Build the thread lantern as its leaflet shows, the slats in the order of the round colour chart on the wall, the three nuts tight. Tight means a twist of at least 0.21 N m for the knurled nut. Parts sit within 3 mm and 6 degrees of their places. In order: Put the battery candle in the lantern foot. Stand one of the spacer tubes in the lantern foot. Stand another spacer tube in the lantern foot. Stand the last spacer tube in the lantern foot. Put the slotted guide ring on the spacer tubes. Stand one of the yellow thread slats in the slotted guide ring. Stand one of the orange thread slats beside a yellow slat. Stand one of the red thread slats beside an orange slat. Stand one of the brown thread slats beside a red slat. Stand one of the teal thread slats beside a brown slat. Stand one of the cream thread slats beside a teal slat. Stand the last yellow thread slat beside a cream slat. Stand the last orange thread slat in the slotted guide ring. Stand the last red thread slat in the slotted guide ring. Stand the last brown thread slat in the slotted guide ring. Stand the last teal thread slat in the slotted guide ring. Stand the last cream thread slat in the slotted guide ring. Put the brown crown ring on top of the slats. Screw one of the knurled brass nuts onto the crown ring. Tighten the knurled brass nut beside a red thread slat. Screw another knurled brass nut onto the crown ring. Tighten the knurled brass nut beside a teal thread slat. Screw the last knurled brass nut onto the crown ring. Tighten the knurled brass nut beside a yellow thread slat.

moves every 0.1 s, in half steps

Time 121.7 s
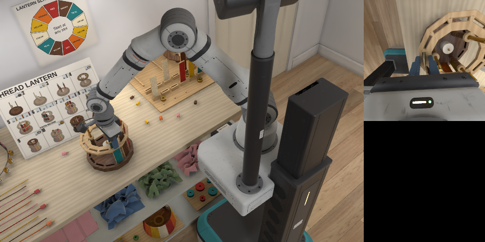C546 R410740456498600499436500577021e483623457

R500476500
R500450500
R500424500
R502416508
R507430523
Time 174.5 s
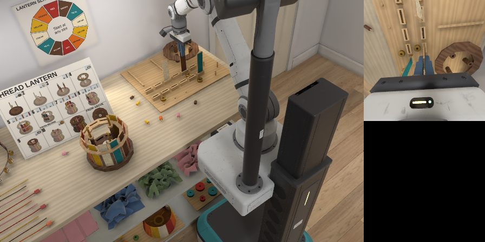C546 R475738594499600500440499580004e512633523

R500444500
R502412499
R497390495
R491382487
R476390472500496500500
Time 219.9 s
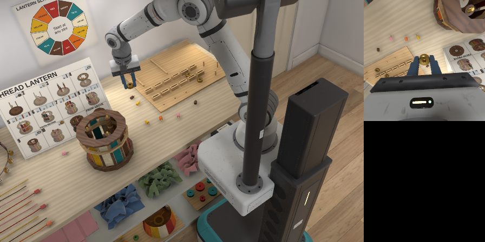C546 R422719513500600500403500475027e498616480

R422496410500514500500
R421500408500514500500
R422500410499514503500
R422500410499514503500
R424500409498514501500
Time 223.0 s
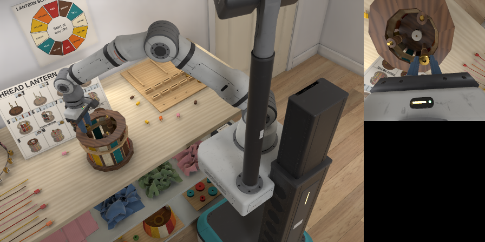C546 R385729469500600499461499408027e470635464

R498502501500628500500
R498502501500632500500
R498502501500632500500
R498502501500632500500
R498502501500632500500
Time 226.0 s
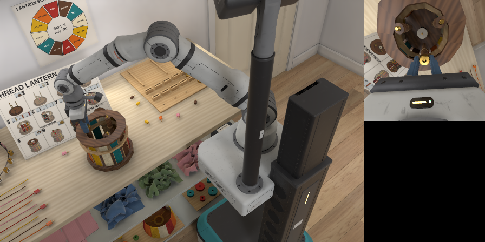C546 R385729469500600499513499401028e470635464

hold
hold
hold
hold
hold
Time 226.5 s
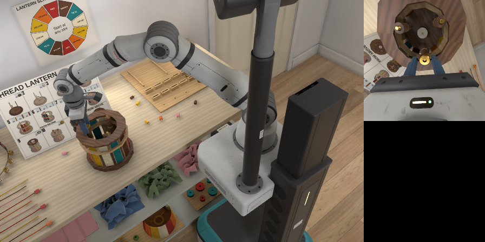C546 R384729469500600499513499401035e470635464

hold
R502500499500490500500
R500500500500450500500
R499500498500404500500
R499500498500376500500
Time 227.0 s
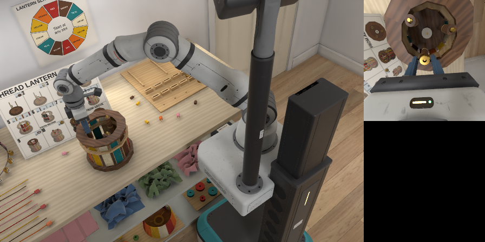C546 R384729469500600499553500415035e470635464

R502500499500370500500
R500498500500370500500
R500498500500370500500
R500500500500370500500
R500500500500368500500
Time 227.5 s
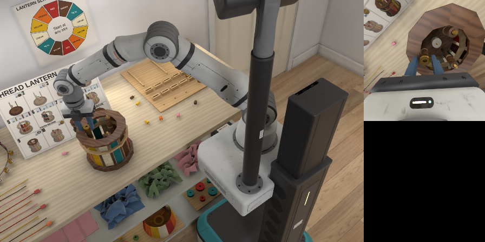C546 R384729469500600500599501511035e470635463

R500500500500368500500
R500500500500370500500
R502500499500370500500
R500498500500370500500
R500498500500370500500
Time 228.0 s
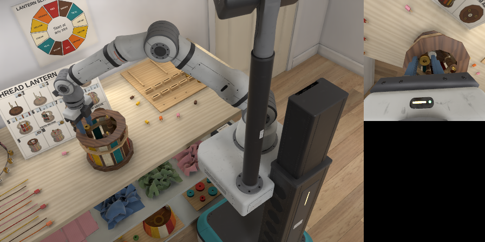C546 R384729469499600499532501595035e470635464

R500500500500370500500
R501500502500370500500
R500500500500370500500
R500498500500370500500
R502500499500370500500
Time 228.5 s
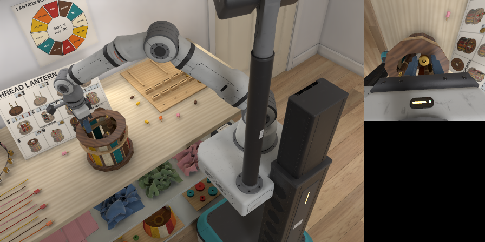C546 R384729469499600499429500570035e470635464

R500498500500370500500
R500500500501368502500
R500500500501368502500
R502500499500370500500
R500498500500370500500
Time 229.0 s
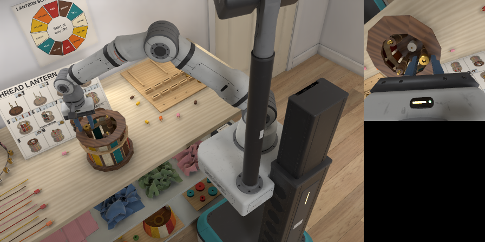C546 R384729469500600499406499466035e470635464

R500500500500370500500
R500500500501370502500
R500500500501378502500
R500498500500420500500
R500498500500466500500
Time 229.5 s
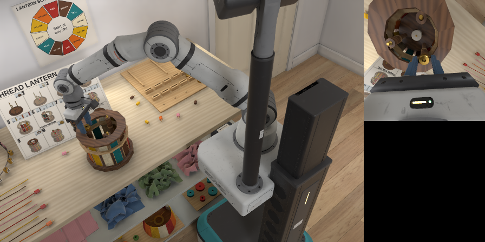C546 R384729469500600499470499405035e470635464

hold
hold
R500500500500500500486
hold
hold
hold
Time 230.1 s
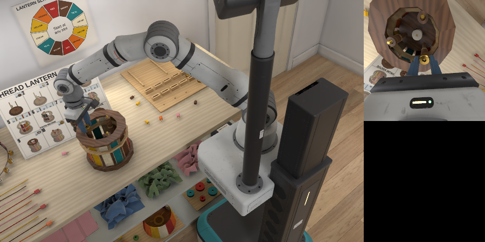C546 R384729469499600499471499404027e470635464

R502500499500508500500
R502500499500550500493
R502500499500598500500
R502500499500626500500
R501500497500630500500
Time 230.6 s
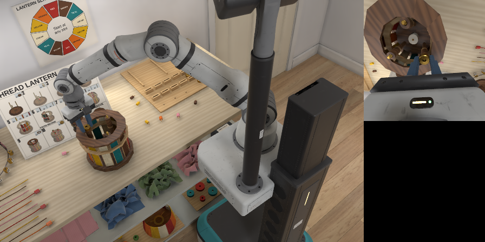C546 R384729469499600500426499433027e470635464

R501500497500630500500
R499500498500632500500
R499500498498632501500
R498500496498632501500
R498500496498630501500
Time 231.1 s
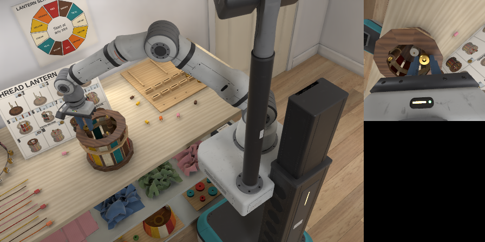C546 R385729470499600500408500538027e471635464

R496500497500632500500
R496500497500632500500
R496500497498632501500
R496500497499630503500
R496500500499632503500
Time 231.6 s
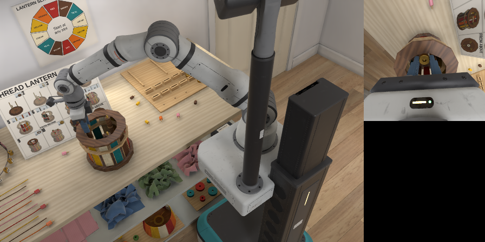C546 R385729469500600500494500600027e470635463

R496500500498632501500
R496500500500632500500
R496500500500632500500
R496500502501632502500
R496500502501630502500
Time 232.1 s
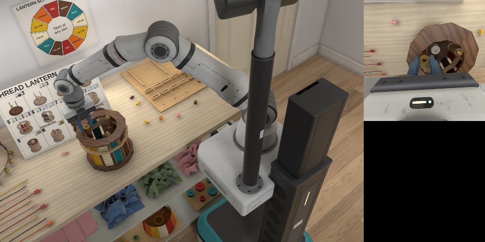C546 R385729469500600499588501548027e470635464

R496500502500630500500
R496500502500632500500
R499500503500632500500
R499500503500632500500
R499500503500632500500
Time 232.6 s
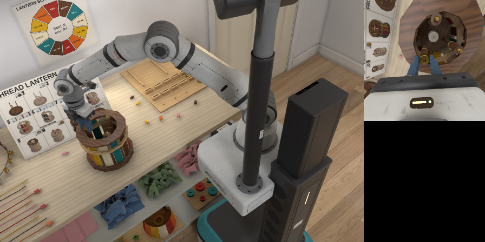C546 R384729469499600499581500441027e470635464

R499500503500632500500
R501500502500622500500
R501500502500580500500
R500500500500534500500
hold
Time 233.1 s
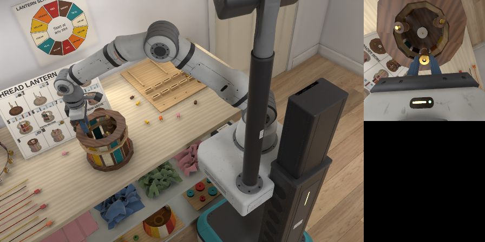C546 R384729469499600499513499401027e470635464

hold
R500500500500500500514
R500500500500500500509
hold
hold
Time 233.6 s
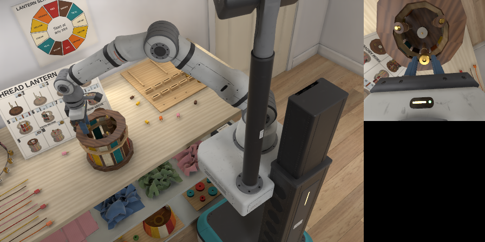C546 R384729469499600499513499401036e470635464

R502498499500490500500
R502498499500450500500
R500500500500404500500
R500500500500376500500
R500500500500370500500
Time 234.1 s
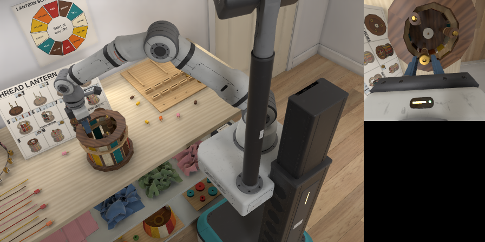C546 R384729469499600499562500422036e470635464

R500498500500370500500
R500500500500370500500
R500500500500370500500
R500500500500370500500
R500500500500368500500
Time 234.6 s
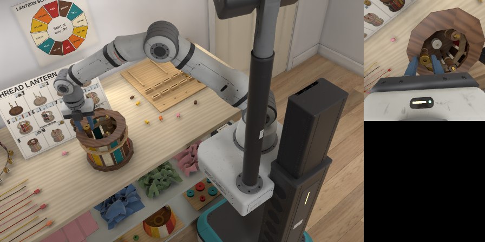C546 R384729469500600499597501522036e470635464

R500500500500368500500
R500500500500370500500
R500498500500370500500
R500500500500370500500
R500500500500370500500
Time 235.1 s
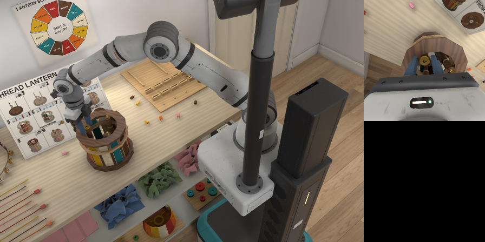C546 R384729469500600499521501598036e470635464

R502500499500370500500
R502498499500370500500
R500500500500370500500
R500500500500370500500
R500500500500370500500
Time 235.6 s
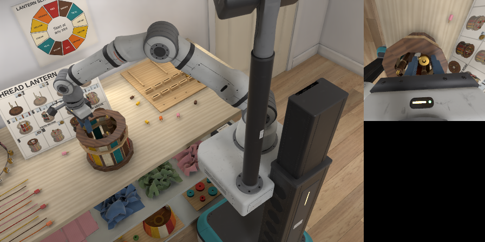C546 R384729469500600499421500562036e470635464

R500498500500368500500
R500500500498368501500
R500500500498370501500
R501500502501370502500
R500498500501370502500
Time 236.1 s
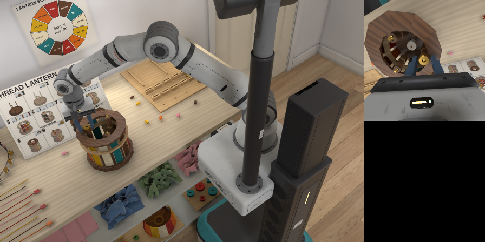C546 R384729469499600499411499455036e470635464

R502500499500370500500
R500500500500378500500
R500500500500420500500
R500500500500466500500
hold
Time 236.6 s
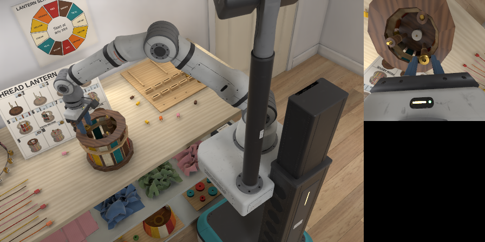C546 R384729469500600499470499404036e470635464

R500500500
hold
R500498500500500500486
hold
hold
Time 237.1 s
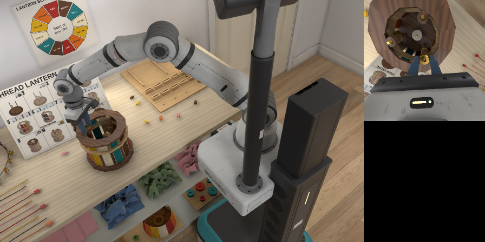C546 R384729469500600499471499404027e470635464

hold
R500500500500528500500
R500500500500574500493
R500500500500614500500
R500500500500628500504
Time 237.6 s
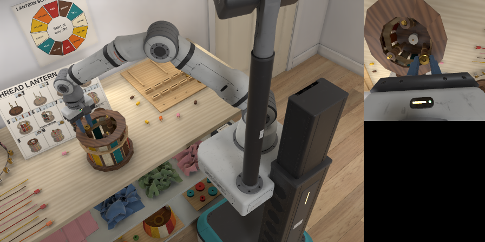C546 R384729469500600499425499433026e470635464

R499500498500630500500
R499500498500630500500
R499500498500630500500
R499500498500630500500
R498500496500632500500
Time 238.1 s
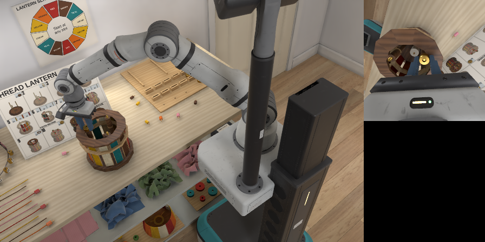C546 R385729469499600499408500538026e470635464

R498500496500632500500
R496500497500630500500
R496500497500630500500
R496500497500630500500
R497500499500630500500
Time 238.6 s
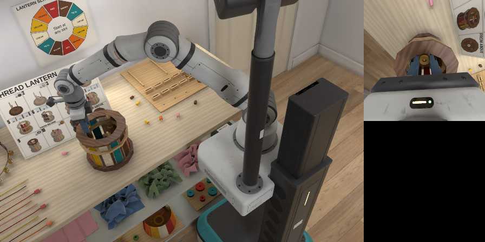C546 R385729469500600499495501600026e470635464

R496500500500630500500
R496500500500630500500
R496500500501632502500
R496500502501632502500
R496500502501630502500
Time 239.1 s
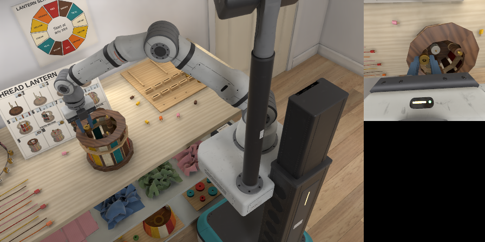C546 R385729469500600499588501547026e470635464

R496500502500630500500
R496500502500630500500
R499500503500630500500
R499500503500630500500
R499500503500632500500
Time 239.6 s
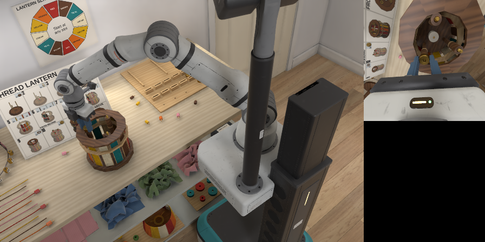C546 R384729469499600499581500441026e470635464

R499500503500632500500
R501500502500630500500
R501500502500602500500
R500500500500556500500
hold
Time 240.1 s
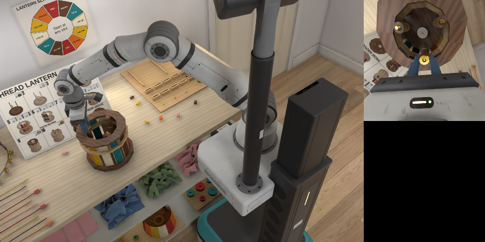C546 R384729469499600499513499401026e470635464

hold
hold
R500500500500500500515
R500500500500500500509
hold
hold
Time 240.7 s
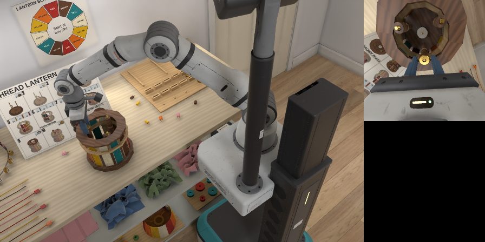C546 R384729469499600499513499401035e470635464

R500498500500472500500
R500498500500424500500
R500500500500386500500
R502500499500372500500
R502500499500370500500
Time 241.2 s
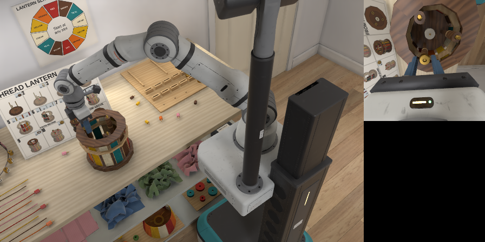C546 R384729469499600499571500430035e470635464

R500500500500370500500
R500500500500370500500
R500500500500370500500
R500498500500370500500
R500498500500370500500
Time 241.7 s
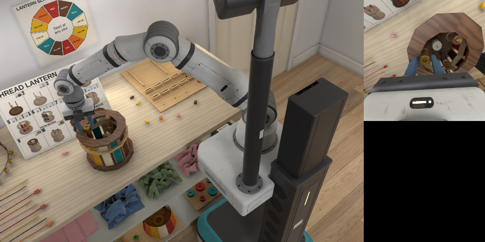C546 R384729469499600499594501533035e470635464

R500500500500370500500
R500502500500370500500
R500500500500370500500
R500500500501370502500
R500500500501396502500
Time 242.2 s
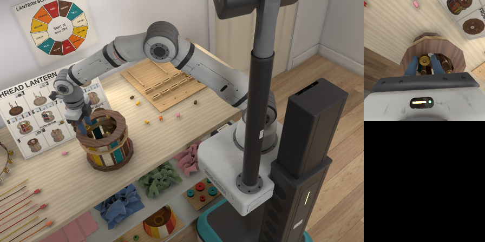C546 R384729469499600499511501599035e470635464

R503500501500444500500
hold
R500498500500498500500
hold
hold
